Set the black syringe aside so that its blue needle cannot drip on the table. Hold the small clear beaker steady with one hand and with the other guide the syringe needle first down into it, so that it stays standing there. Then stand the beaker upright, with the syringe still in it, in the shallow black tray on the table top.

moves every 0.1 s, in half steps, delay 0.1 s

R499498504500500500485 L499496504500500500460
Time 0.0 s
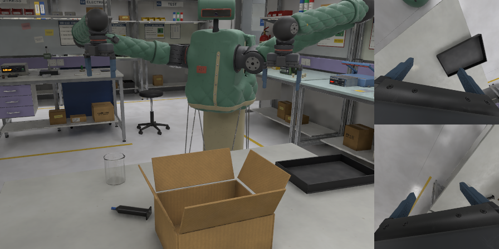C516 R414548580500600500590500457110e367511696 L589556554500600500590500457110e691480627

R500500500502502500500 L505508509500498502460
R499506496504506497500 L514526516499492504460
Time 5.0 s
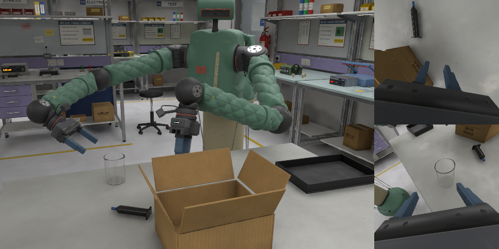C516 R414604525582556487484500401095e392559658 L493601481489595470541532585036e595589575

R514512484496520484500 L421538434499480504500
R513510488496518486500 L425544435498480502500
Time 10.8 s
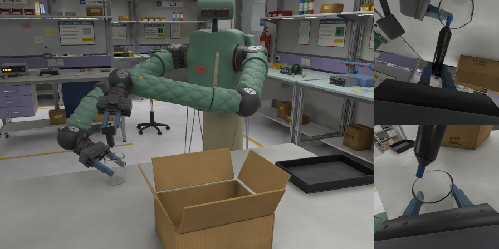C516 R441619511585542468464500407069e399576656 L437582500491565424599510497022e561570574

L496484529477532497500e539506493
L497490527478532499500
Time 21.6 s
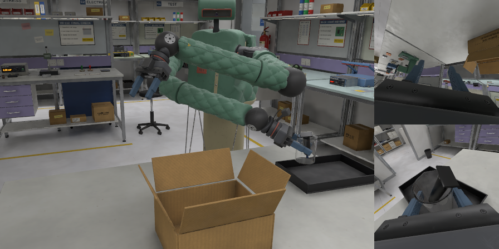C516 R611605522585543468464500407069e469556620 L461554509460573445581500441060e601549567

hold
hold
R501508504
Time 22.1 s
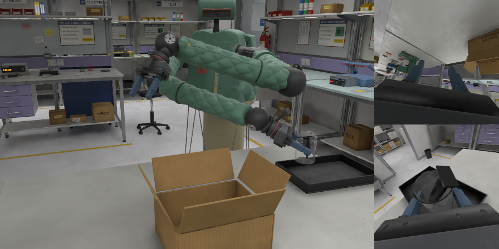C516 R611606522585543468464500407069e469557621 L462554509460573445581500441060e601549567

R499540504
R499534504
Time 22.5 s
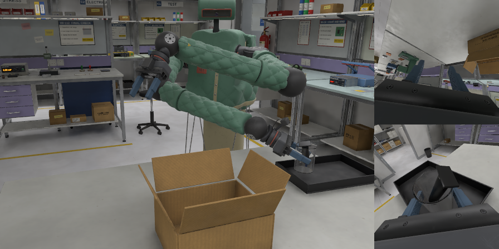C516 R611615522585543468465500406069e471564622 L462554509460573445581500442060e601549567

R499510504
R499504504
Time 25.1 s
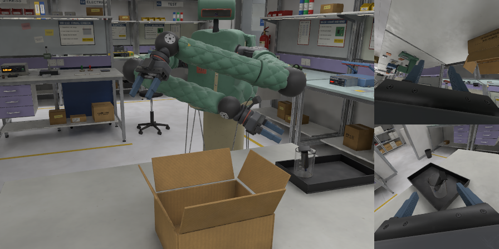C516 R587596531585542467464499407095e443545626 L461554509460573445581500441060e601549567

R499494504
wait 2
R500496502
hold
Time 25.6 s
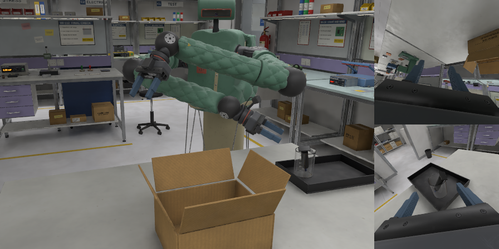C516 R587596532585542467464499407095e443544626 L462554509460573445581500441060e601549567

hold
hold
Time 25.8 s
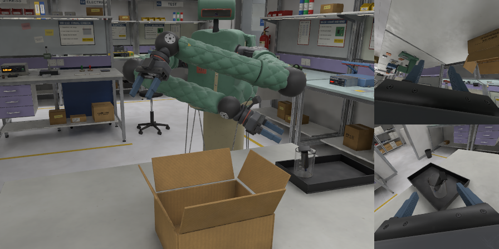C516 R587596531585542468464499407095e443545626 L462554509460573445581500442060e601549567

hold
hold
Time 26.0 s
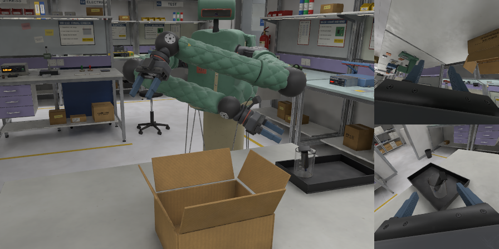C516 R587596531585542468464499407095e443545626 L462554509460573445581500442060e601549567

hold
hold
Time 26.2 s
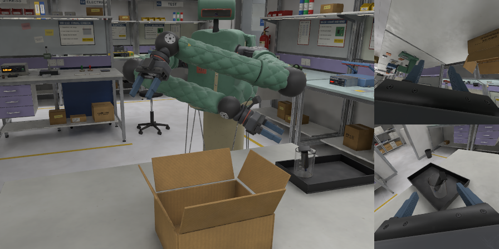C516 R587596531585542468464499407095e443545626 L462554509460573445581500442060e601549567

done
